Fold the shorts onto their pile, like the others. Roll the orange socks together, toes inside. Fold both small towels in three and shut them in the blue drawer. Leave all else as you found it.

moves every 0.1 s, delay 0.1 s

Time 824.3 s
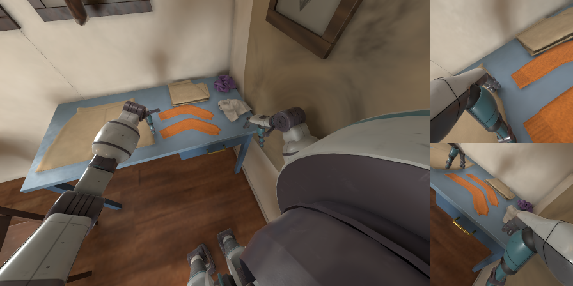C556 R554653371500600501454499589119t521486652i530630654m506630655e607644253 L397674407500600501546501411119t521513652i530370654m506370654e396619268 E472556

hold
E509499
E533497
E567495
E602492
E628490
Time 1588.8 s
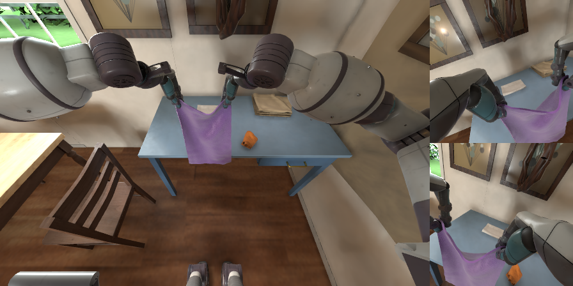C550 R511578373474596513499486599000t521545654i530564655m506563655e634565313 L466578373526596513501514401000t518457654i529439654m506439654e347541291 E500550

hold
hold
hold
hold
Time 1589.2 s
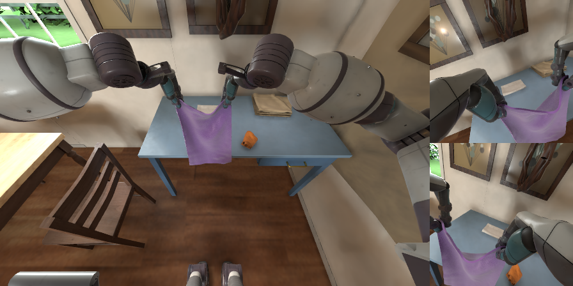C550 R511578373474596513499486599000t521545654i530564655m506563655e634565313 L466578373526596513501514401000t518457654i529439654m506439654e347541291 E500550

hold
hold
hold
hold
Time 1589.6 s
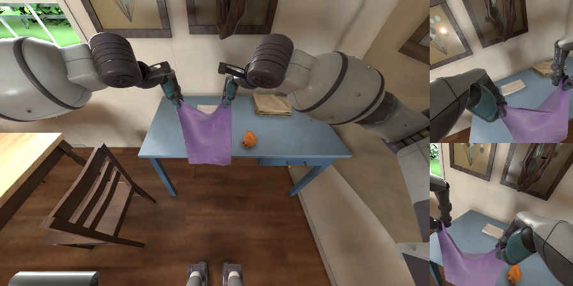C550 R511578373474596513499486599000t521545654i530564655m506563655e634565313 L466578373526596513501514401000t518457654i529439654m506439654e347541291 E500550

hold
hold
hold
hold
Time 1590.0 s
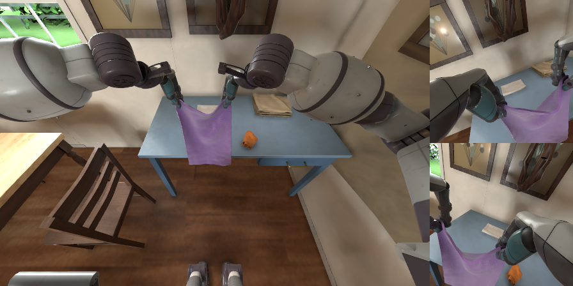C550 R511578373474596513499486599000t521545654i530564655m506563655e634565313 L466578373526596513501514401000t518457654i529439654m506439654e347541291 E500550

hold
hold
hold
hold
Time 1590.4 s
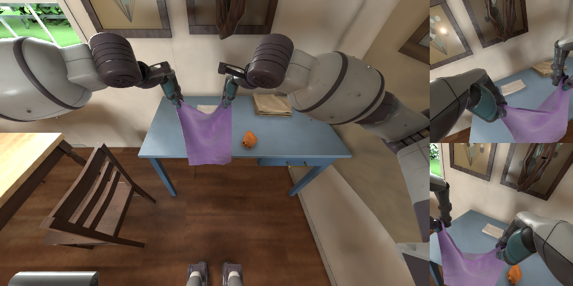C550 R511578373474596513499486599000t521545654i530564655m506563655e634565313 L466578373526596513501514401000t518457654i529439654m506439654e347541291 E500550

hold
hold
hold
hold
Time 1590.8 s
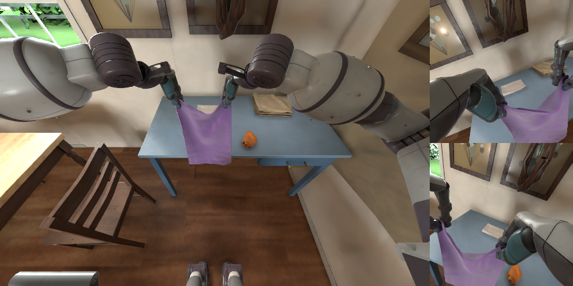C550 R511578373474596513499486599000t521545654i530564655m506563655e634565313 L466578373526596513501514401000t518457654i529439654m506439654e347541291 E500550

hold
hold
hold
hold
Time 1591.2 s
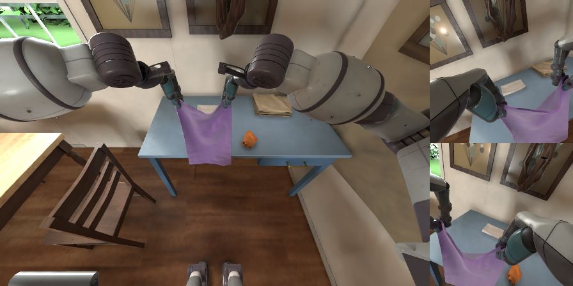C550 R511578373474596513499486599000t521545654i530564655m506563655e634565313 L466578373526596513501514401000t518457654i529439654m506439654e347541291 E500550

hold
hold
hold
hold
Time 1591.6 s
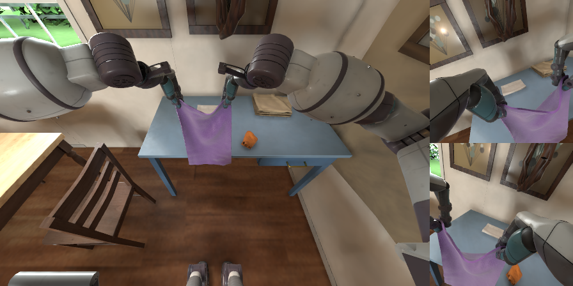C550 R511578373474596513499486599000t521545654i530564655m506563655e634565313 L466578373526596513501514401000t518457654i529439654m506439654e347541291 E500550

hold
hold
R502514501501500500500e504504495 L499514499
R503527501e507510490 L497528499501499499500
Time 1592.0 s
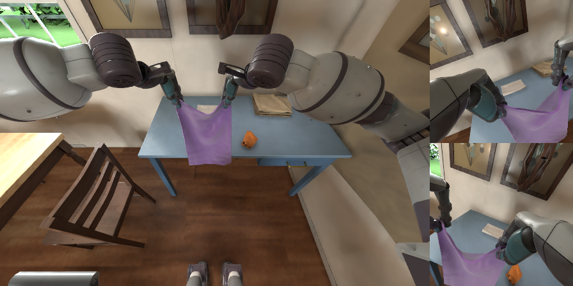C550 R511578373474596513499486599000t521545654i530564655m506563655e634565313 L466578373526596513501514401000t518457654i529439654m506439654e347541291 E500550

R504536502501500500500 L496537501
R503532504 L496533503502500500500
R503533505502500500500 L497533505502500500500
R503533505 L497533505e500512498
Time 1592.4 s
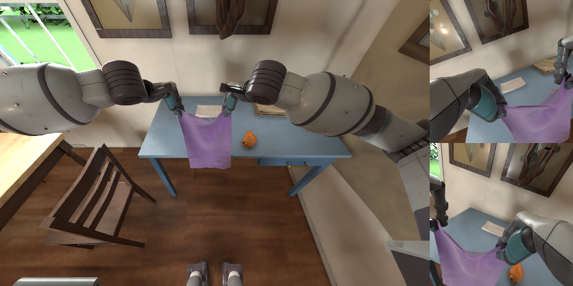C550 R513591374474596514499485599000t521545654i530564655m506563655e636570310 L465591373526595515501515401000t518457654i529439654m506439654e346546289 E500550

R503532506 L498532506502500500500
R502532508501500500500 L498531508
R501532511502500500500e501512493 L499532511
R501531516 L499532516502500500500
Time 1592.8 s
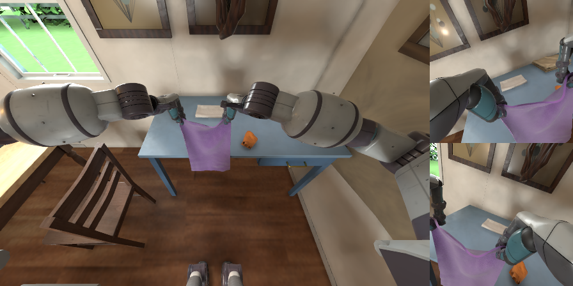C550 R514603377474595516499484599000t521546654i530564655m506563655e637577306 L464603376526595517501517401000t518457654i529439654m506439654e346552289 E500550

R501531523502500500500 L499532523
R501533529502500500500 L499533528502500500500
R501532533 L499531534e511513514
R500530536502500501500 L499529536502500500500e513511515
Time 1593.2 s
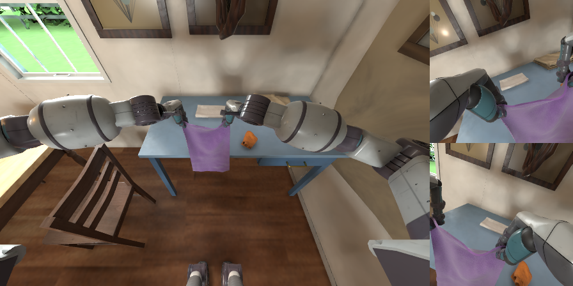C550 R514617387475595518499481598000t521546654i530564655m506563655e635582305 L464617386526595518501519402000t518457654i529439654m506439654e349558292 E500550

R500528537 L499527538e514511516
R500526537 L499526537e515513515
R500524536501500500500 L499525536e515512516
R500522537 L500523536e516511517
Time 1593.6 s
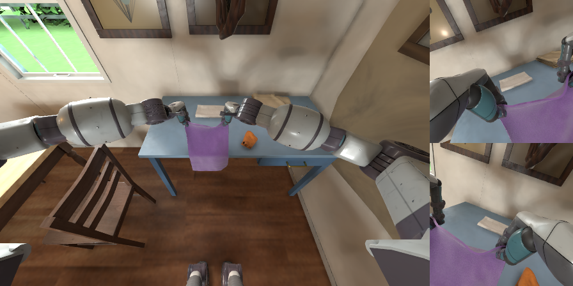C550 R514628402474595519499480598000t521546654i530564655m506563655e630587307 L463628401526595519501520402000t518457654i529439654m506439654e355563298 E500550

R500522537 L500522537e517510517
R500521539 L499521538e518510518
R499518539 L499519539e519509518
R500518539 L500519538e520508518
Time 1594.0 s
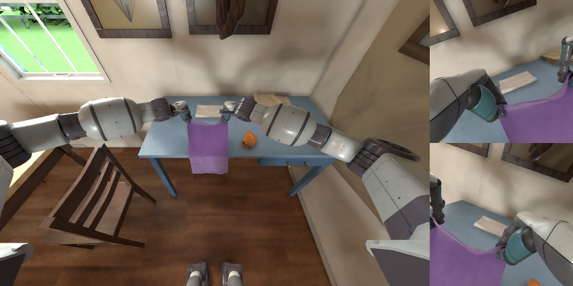C550 R514637417474595519499480598000t521546654i530564655m506563655e624589311 L463637416526595519501520402000t518457654i529439654m506439654e362566305 E500550

R500515538 L500515538e521506518
R500511537 L500511537e521504517
R499510535 L499510535e521504517
R499508534 L500509534e520503517
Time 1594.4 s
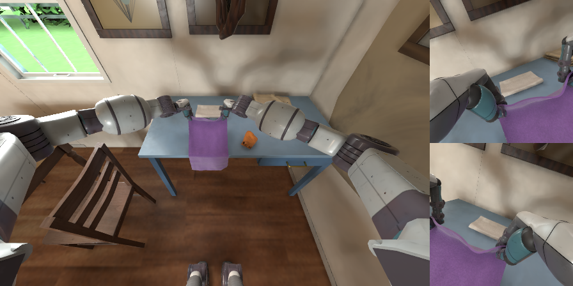C550 R514643432474595519499480598000t521546654i530564655m506563655e616590317 L463643431526595519501520402000t518457654i529439654m506439654e370569313 E500550

R499506533 L499507533e520502517
R500507532 L500507532e521501516
R500505532 L500504532e522500515
R500503531 L500503531e522499515
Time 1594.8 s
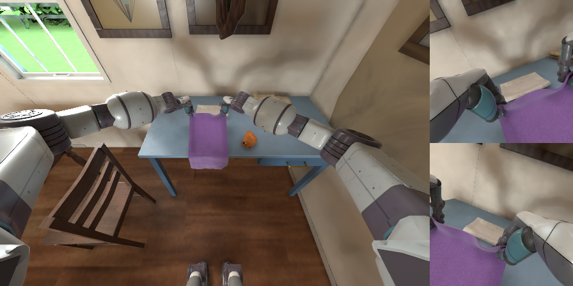C550 R514646445474595519499480598000t521546654i530564655m506563655e607589322 L463646444526595519501520402000t518457654i529439654m506439654e378569320 E500550

R500503529 L499504529e522500515
R499503527 L499503527e521499514
R500499519 L500499518e514499509
L500498508e506499503
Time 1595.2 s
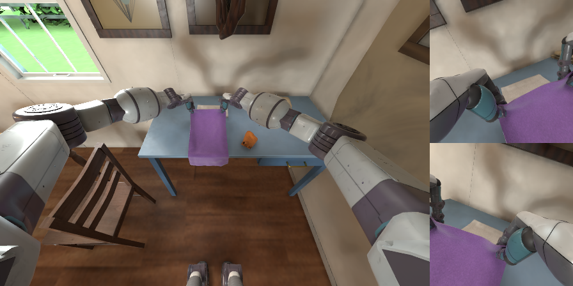C550 R513648456474595519499480598000t521546654i530564655m506563655e598587328 L463648455526595519501520402000t518457654i529439654m506439654e387569326 E500550

Le500502500
R500501498
hold
hold
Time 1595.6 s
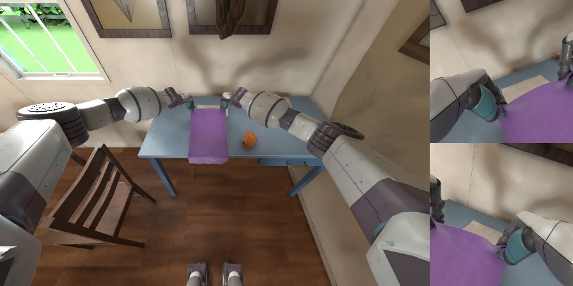C550 R514648457474595519499480598000t521546654i530564655m506563655e597587329 L463648456526595520501520402000t518457654i529439654m506439654e389568327 E500550

hold
R499501500 L500502500
hold
hold
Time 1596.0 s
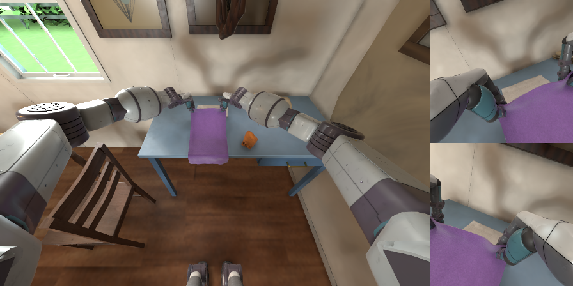C550 R513648457474595519499480598000t521546654i530564655m506563655e597587328 L463648456526595520501520402000t518457654i529439654m506439654e389569327 E500550

hold
hold
hold
hold
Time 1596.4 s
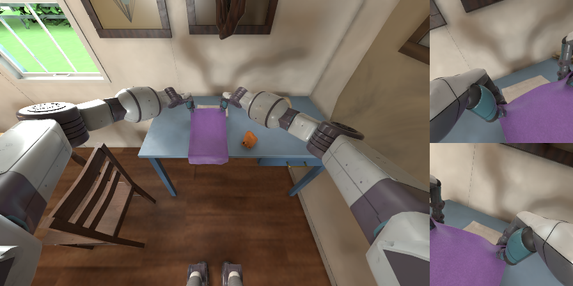C550 R513647457474595520499480598000t521546654i530564655m506563655e597587329 L463648456526594520501520402000t518457654i529439654m506439654e389569327 E500550

hold
hold
hold
hold
R501501506 L500500507
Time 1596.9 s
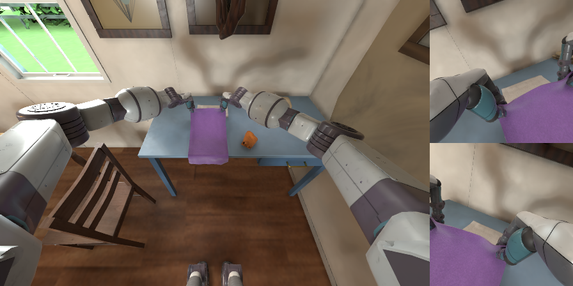C550 R513647457474595520499480598000t521546654i530564655m506563655e597587329 L463648456526594520501520402000t518457654i529439654m506439654e389569327 E500550

R501501512501500500500 L500500513
R501501516 L500500517
R500501517e486493508 L500502516
R500501516 L500502516501500500500
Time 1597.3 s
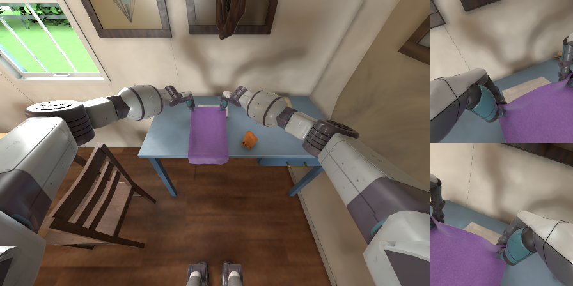C550 R514648461474594520499479598000t521546654i530564655m506563655e594587330 L463648461526595520501520402000t518457654i529439654m506439654e393568329 E500550

R499499516 L500500516
R501501515 L499500515e517497509
R500501516 L500501516
R500500517 L500500517
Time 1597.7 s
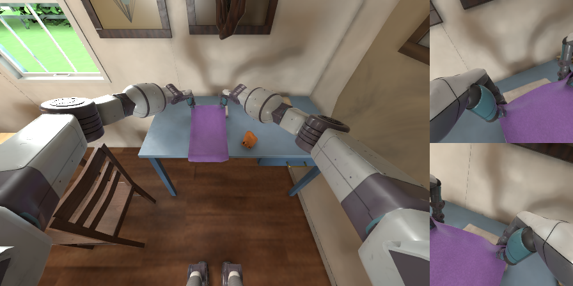C550 R514648468474594520499479598000t521546654i530564655m506563655e587584334 L463649467526594520501521402000t518457654i529439654m506439654e399568332 E500550

R500501515 L500501515
R500502509 L499501509
R500499504
L500499501
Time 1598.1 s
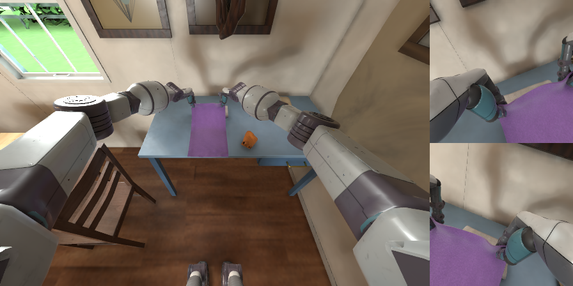C550 R513649473474594520499479598000t521546654i530564655m506563655e581583336 L462649472526594520501521402000t518457654i529439654m506439654e405568335 E500550

hold
hold
hold
hold
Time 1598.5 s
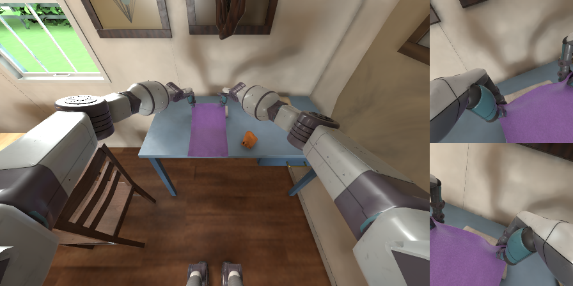C550 R513649473474594520499479598000t521546654i530564655m506563655e580583336 L462649473526594521501521402000t518457654i529439654m506439654e406568335 E500550

hold
hold
hold
R501500500
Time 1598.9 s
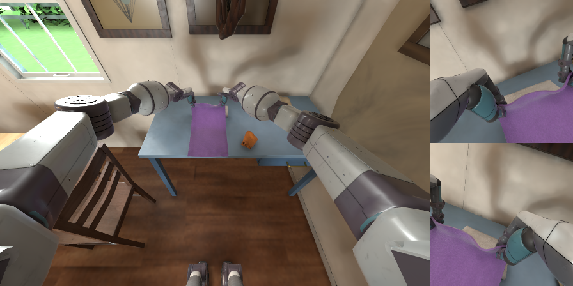C550 R513649473474594520499479598000t521546654i530564655m506563655e580583336 L462649473526594521501521402000t518457654i529439654m506439654e406568335 E500550

hold
hold
hold
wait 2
R500501491503500499500 L499501490502500502500
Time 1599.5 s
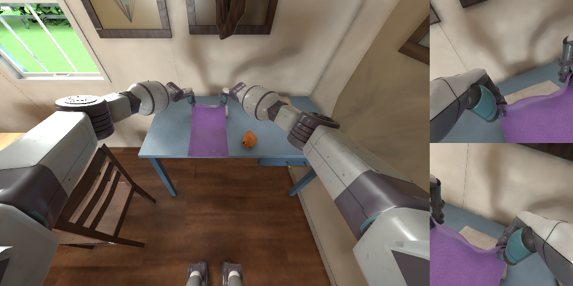C550 R514649473474594520499479598000t521546654i530564655m506563655e581583336 L462649473526594521501521402000t518457654i529439654m506439654e406568335 E500550

R500502482505500498500 L499502481505499503500
R500505475507500498500 L500504475508499502500
R499504475508500500500 L502504475509500500500
R499507476509500500500e525523480 L500507476509501500500
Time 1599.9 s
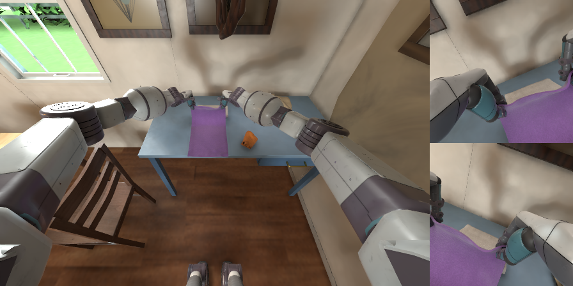C550 R514650468476594526499473596000t521546654i530564655m506563655e588587332 L462650467523594526501527404000t518457654i529439654m506439654e398571331 E500550

R499509477509500501500 L500509477509501500500
R499510477509500500500 L501511478509500499500
R500511477510500500500 L501511477510500499500e484535472
R500512476511500500500 L500512476511500499500
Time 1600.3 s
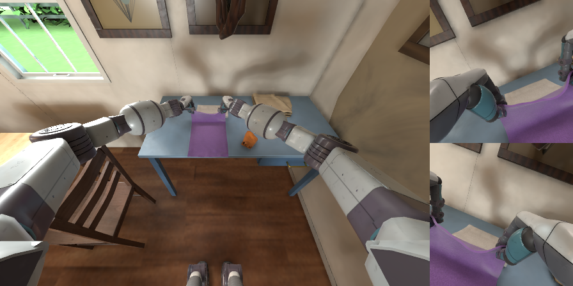C550 R514653457476589539499460592000t521546654i530564655m506563655e597597323 L462652457523589539501540408000t518457654i529439654m506439654e388583321 E500550

R500515475511499501500 L500514476511500500500
R500516476510499501500 L500518476510500500500
R500517478510500500500 L501517477510500500500
R500516479510500500500e499533470 L501517479509500500500
